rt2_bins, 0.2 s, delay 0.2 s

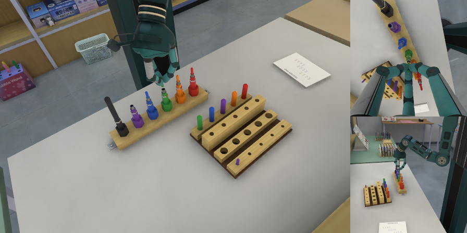R 322 -200 147, 0 0 -100, -53 85 0, 2, tips 0 -10 152, 8 5 152, -7 4 152. Camera 746 -411 546, -56 31 -77, 59 80 -11

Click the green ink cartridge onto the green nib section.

0 128 128 124 128 128 128 255 128 128 128 128 128 128 128 128 128
